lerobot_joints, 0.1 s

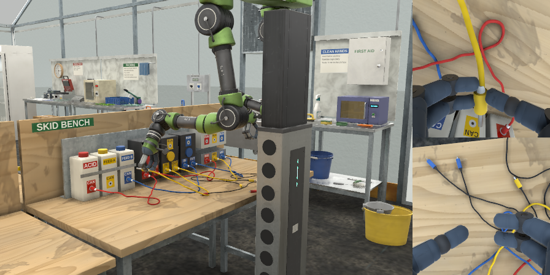R joints 9 -22 123 -43 -104 -114, 259 -329 203, -26 0 -97, 0 100 0, 27, tips 0 -23 129, 12 22 130, -12 21 131. L joints 11 -19 109 -40 -87 -78, 354 346 131, 18 5 -98, -30 95 -1, 7, tips 0 12 126, 12 -11 130, -12 -13 130. Torso joints 830. Base. Camera -920 1420 546, 65 -74 -16, -75 -66 0
{"right_j1.pos": 9.1, "right_j2.pos": -21.8, "right_j3.pos": 122.9, "right_j4.pos": -43.2, "right_j5.pos": -103.6, "right_j6.pos": -114.4, "right_grip.pos": 22, "right_thumb_x.pos": 0.0, "right_thumb_y.pos": -22.8, "right_thumb_z.pos": 129.3, "right_index_x.pos": 11.5, "right_index_y.pos": 21.9, "right_index_z.pos": 130.5, "right_middle_x.pos": -11.5, "right_middle_y.pos": 21.2, "right_middle_z.pos": 130.6, "left_j1.pos": 10.5, "left_j2.pos": -18.6, "left_j3.pos": 109.4, "left_j4.pos": -40.5, "left_j5.pos": -87.1, "left_j6.pos": -78.2, "left_grip.pos": 6, "left_thumb_x.pos": 0.0, "left_thumb_y.pos": 12.5, "left_thumb_z.pos": 126.3, "left_index_x.pos": 11.5, "left_index_y.pos": -10.6, "left_index_z.pos": 130.1, "left_middle_x.pos": -11.5, "left_middle_y.pos": -12.8, "left_middle_z.pos": 130.5, "t1.pos": 829.6, "forward.pos": 0.0, "left.pos": 0.0, "turn_left.pos": 0.0}

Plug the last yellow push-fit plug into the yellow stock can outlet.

{"right_j1.pos": 9.0, "right_j2.pos": -21.7, "right_j3.pos": 122.9, "right_j4.pos": -43.2, "right_j5.pos": -103.6, "right_j6.pos": -114.4, "right_grip.pos": 22, "right_thumb_x.pos": 0.0, "right_thumb_y.pos": -23.3, "right_thumb_z.pos": 130.1, "right_index_x.pos": 11.5, "right_index_y.pos": 22.5, "right_index_z.pos": 130.6, "right_middle_x.pos": -11.5, "right_middle_y.pos": 21.6, "right_middle_z.pos": 130.6, "left_j1.pos": 16.3, "left_j2.pos": -12.4, "left_j3.pos": 99.8, "left_j4.pos": -39.3, "left_j5.pos": -71.9, "left_j6.pos": -94.1, "left_grip.pos": 0, "left_thumb_x.pos": 0.0, "left_thumb_y.pos": -0.2, "left_thumb_z.pos": 118.6, "left_index_x.pos": 11.5, "left_index_y.pos": 1.1, "left_index_z.pos": 123.8, "left_middle_x.pos": -11.5, "left_middle_y.pos": -0.5, "left_middle_z.pos": 123.6, "t1.pos": 829.6, "forward.pos": 0.2, "left.pos": 0.0, "turn_left.pos": 0.0}
